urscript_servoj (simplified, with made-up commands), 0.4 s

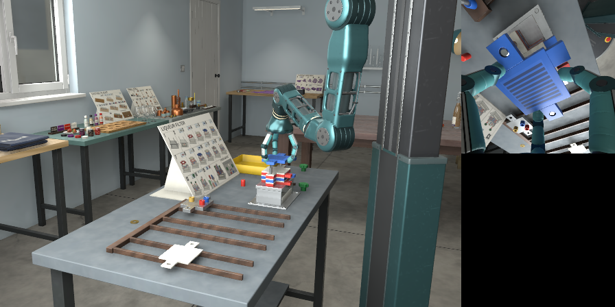R joints 67 -2 121 -14 -82 -160, 186 -320 957, 0 0 -100, 0 100 0, 83, tips 0 -57 152, 35 20 152, -45 26 152. Torso joints 799. Base. Camera 523 1178 1316, -11 -97 -22, -99 11 1
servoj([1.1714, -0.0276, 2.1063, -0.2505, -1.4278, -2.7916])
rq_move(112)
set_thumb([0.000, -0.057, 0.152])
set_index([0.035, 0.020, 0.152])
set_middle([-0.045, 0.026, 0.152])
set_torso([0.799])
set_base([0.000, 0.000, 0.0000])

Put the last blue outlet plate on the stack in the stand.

servoj([1.1694, -0.0363, 2.0827, -0.2582, -1.3988, -2.7743])
rq_move(138)
set_thumb([0.000, -0.028, 0.148])
set_index([0.004, 0.005, 0.139])
set_middle([-0.007, 0.010, 0.140])
set_base([0.000, 0.000, -0.0001])
